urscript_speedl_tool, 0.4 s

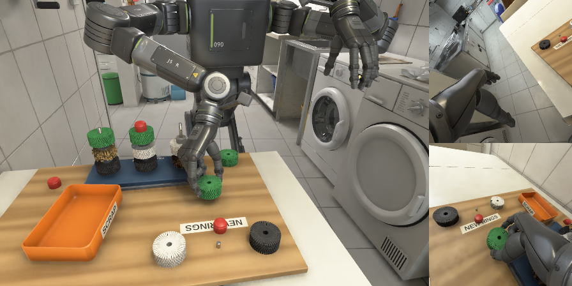R -11 364 448, 24 94 -23, -69 0 -72, 33, tips 15 14 124, 15 79 125, 6 45 63, -10 42 56, -22 41 51. L 317 161 621, 0 100 0, -20 0 98, 96, tips 15 12 123, 21 -106 124, 4 -106 125, -13 -107 122, -28 -104 102. Base. Camera 421, 0 49 87, 100 -1 0

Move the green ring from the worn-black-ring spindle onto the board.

speedl(in_tool([-0.013, -0.002, 0.036, 0.00, 0.00, 0.00]), a=5) # right
rq_move(208) # right
set_thumb([0.000, 0.000, 0.000]) # right
set_index([0.000, 0.000, 0.000]) # right
set_middle([0.000, 0.000, 0.000]) # right
set_ring([0.000, 0.000, 0.000]) # right
set_little([0.000, 0.000, 0.000]) # right
speedl(in_tool([0.001, 0.001, -0.001, 0.00, 0.00, 0.00]), a=5) # left
rq_move(0) # left
set_thumb([0.000, 0.000, 0.000]) # left
set_index([0.000, 0.000, 0.000]) # left
set_middle([0.000, 0.000, 0.000]) # left
set_ring([0.000, 0.000, 0.000]) # left
set_little([0.000, 0.000, 0.000]) # left
set_base([0.000, 0.000, 0.000])
